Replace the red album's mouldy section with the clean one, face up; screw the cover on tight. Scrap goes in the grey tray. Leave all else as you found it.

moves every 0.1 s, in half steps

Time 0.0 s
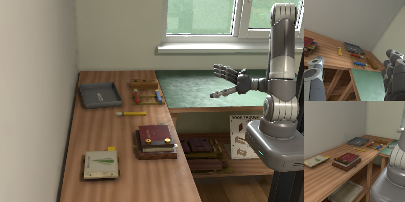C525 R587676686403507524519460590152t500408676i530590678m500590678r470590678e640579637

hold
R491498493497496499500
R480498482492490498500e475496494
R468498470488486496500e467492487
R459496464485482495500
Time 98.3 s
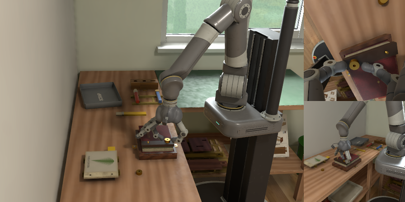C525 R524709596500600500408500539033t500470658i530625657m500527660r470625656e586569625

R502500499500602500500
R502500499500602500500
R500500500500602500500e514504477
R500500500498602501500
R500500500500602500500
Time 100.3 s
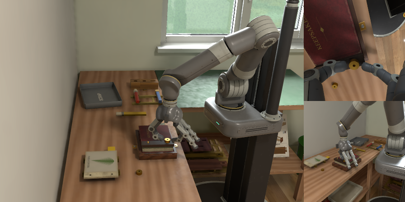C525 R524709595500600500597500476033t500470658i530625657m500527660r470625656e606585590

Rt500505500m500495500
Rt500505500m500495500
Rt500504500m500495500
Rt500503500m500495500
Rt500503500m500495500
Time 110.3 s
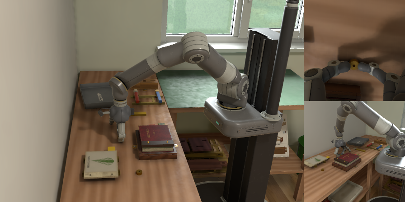C525 R469727629500600500481500598016t500479657i530627655m500518660r470626655e544604594

Rt500500499m500499500
Rt500498500m500501500
Rt500497500m500503500
Rt500496500m500503500
Rt500492501m500508500
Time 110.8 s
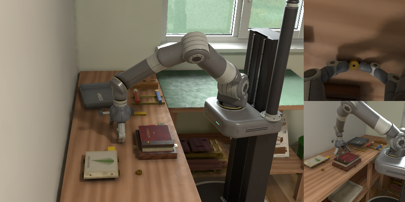C525 R469727629500600500481500598023t500475657i530627655m500522660r470626655e545604594

Rt500489500i500499501m500512499r500499501
Rt500492501i500498501m500509500
Rt500496500m500505500
Ri500499501r500499501
R500490500
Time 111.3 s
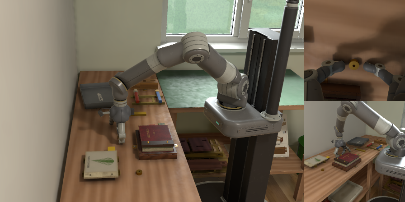C525 R470727629500600500481500598041t500466658i530625656m500531660r470625656e544604594

R500472500
R500446500
R500424500
R508416493
R524422481502502499500
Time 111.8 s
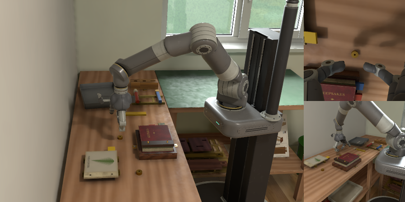C525 R471709628499600500481499598042t500466658i530625657m500531660r470625657e552595597

R546444463e566468486
R567474445503502498500
R580496435506504499500
R584504433504504500500
R584502433504504500500
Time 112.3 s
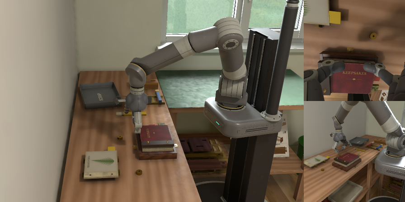C525 R491704613499600504485496599042t500466658i530625657m500531660r470625657e574588592

R582502434504504500500
R579502434504502500500
R577502437503502498500
R566502446503504498500
R549502461503502498500e552510485
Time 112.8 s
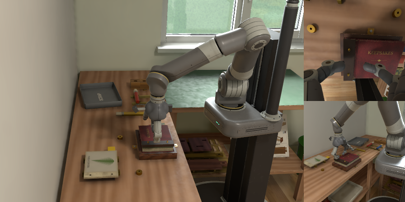C525 R511704596498600508488492599042t500466658i530625657m500531660r470625657e597587588

R530500477
R511500491
hold
R498500501
R500500500500500500500
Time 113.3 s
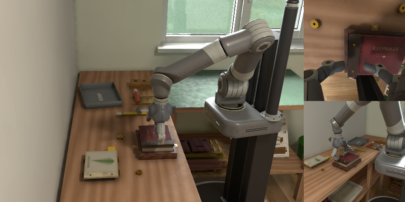C525 R514704594499600509488491599042t500466658i530625657m500531660r470625657e601588587

R500506500
R498520501
R498530501
R497532502500502500500
R498528501
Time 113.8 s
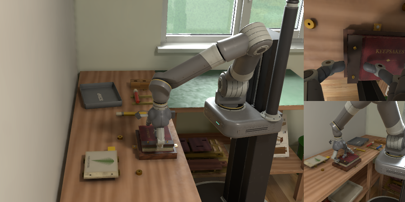C525 R513711595499600509488491599042t500466658i530625657m500531660r470625657e598590584

R498524501
R500514500
R500504500
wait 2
Rt500506500m500495500
hold
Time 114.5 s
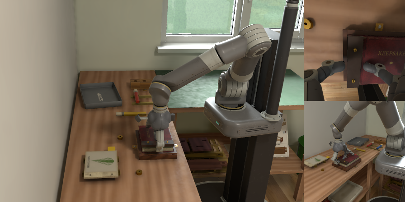C525 R513713595499600509489491599040t500467658i530625657m500531660r470625657e597591582

Rm500495500
Rt500503500m500495500
Rt500502500m500495500
Rt500497500m500495500
Rt500501499i500499501m500495498r500499501
R500502500t500509495i500495504m500485492r500494505
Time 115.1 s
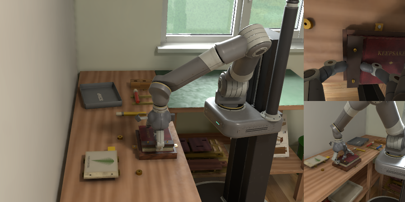C525 R513713595499600509489491599029t500471658i530625657m500524660r470625657e597591582

Rt500517492i500493506m500475485r500493506
Rt500518491i500493506m500473484r500493506
Rt500519491i500492506m500472484r500492506
Ri500492506r500492506
Ri500492506r500492506
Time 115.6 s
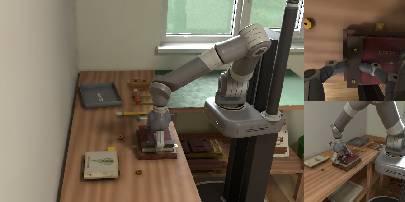C525 R513714595499600508489492599025t500473657i530614666m500522658r470614666e597591582

Ri500492505m500472484r500492505
Ri500492505r500492505
Ri500512490r500513489
Rt500519490i500516487r500516487
Ri500516487r500516487
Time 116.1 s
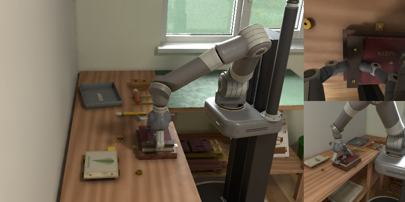C525 R513713595499600509489491599025t500473657i530618662m500522659r470618662e597592582

Ri500512490r500510491
Ri500505496r500505496
Ri500501499r500501499
hold
hold
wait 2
